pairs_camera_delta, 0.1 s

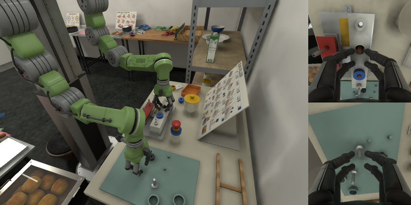R -57 252 613, 5 78 62, 48 -56 67, 22, tips 18 -18 147, 18 20 147, -18 19 147, -18 -20 146. L 51 24 833, 5 78 62, 93 19 -31, 23, tips 18 19 147, 18 -20 147, -18 -18 147, -18 20 147. Camera 633, -5 -78 -62

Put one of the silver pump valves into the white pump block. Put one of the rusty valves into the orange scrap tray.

R: position x=+0 y=+0 z=+0 grip=-9 thumb thumb_x=+0 thumb_y=+6 thumb_z=+0 index index_x=+0 index_y=-5 index_z=+0 middle middle_x=+0 middle_y=-5 middle_z=+0 ring ring_x=+0 ring_y=+5 ring_z=+0 | L: position x=+0 y=+0 z=+0 grip=-9 thumb thumb_x=+0 thumb_y=-6 thumb_z=+0 index index_x=+0 index_y=+5 index_z=+0 middle middle_x=+0 middle_y=+6 middle_z=+0 ring ring_x=+0 ring_y=-5 ring_z=+0
